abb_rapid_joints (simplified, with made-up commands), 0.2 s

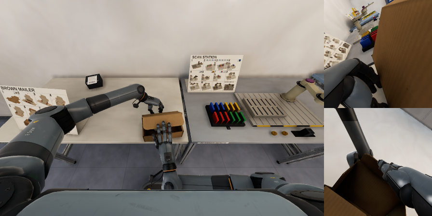R joints 13 35 -89 99 -90 -85 117, 371 1 112, 89 11 -44, 43 5 90, 26, tips 58 103 74, 33 141 98, 6 151 104, -22 141 99. L joints 55 43 -66 83 104 -50 -44, 568 39 74, -12 -11 -99, -18 98 -9, 30, tips 17 -23 124, 26 -70 125, 6 -70 124, -15 -70 121. Torso joints 723. Base. Head 0 51. Camera 126 0 672, 63 0 -78, 0 -100 0
T_ROB_R: MoveAbsJ [13.5,35.2,-88.6,99.2,-89.5,-85.4,117.0], v10, fine, tool0;
T_ROB_R: g_MoveTo 26.3;
T_ROB_R: Set_thumb [58.4,103.3,73.8];
T_ROB_R: Set_index [33.1,141.2,97.9];
T_ROB_R: Set_middle [5.6,150.9,103.7];
T_ROB_R: Set_ring [-21.6,141.4,99.4];
T_ROB_L: MoveAbsJ [54.7,42.6,-65.9,82.5,104.4,-49.7,-44.5], v10, fine, tool0;
T_ROB_L: g_MoveTo 30.1;
T_ROB_L: Set_thumb [16.8,-23.2,123.7];
T_ROB_L: Set_index [25.6,-70.1,124.6];
T_ROB_L: Set_middle [5.6,-69.6,124.2];
T_ROB_L: Set_ring [-14.7,-70.5,120.8];
Set_torso [723.3];
Set_base [0.0,0.0,0.0];
Set_head [0.1,51.2];

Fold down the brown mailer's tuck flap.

T_ROB_R: MoveAbsJ [13.5,35.4,-88.3,99.5,-88.4,-84.8,116.7], v20, fine, tool0;
T_ROB_R: g_MoveTo 25.3;
T_ROB_R: Set_thumb [58.6,103.5,74.0];
T_ROB_R: Set_index [32.5,138.0,101.4];
T_ROB_R: Set_middle [5.6,152.9,101.7];
T_ROB_R: Set_ring [-21.6,142.4,99.4];
T_ROB_L: MoveAbsJ [54.6,42.6,-66.0,82.6,104.6,-50.0,-44.8], v20, fine, tool0;
T_ROB_L: g_MoveTo 29.9;
T_ROB_L: Set_thumb [16.5,-22.8,123.7];
T_ROB_L: Set_index [25.6,-68.9,125.3];
T_ROB_L: Set_middle [5.6,-69.6,124.1];
T_ROB_L: Set_ring [-14.8,-70.5,120.8];
Set_base [-0.1,0.0,0.0];
Set_head [-0.1,51.2];
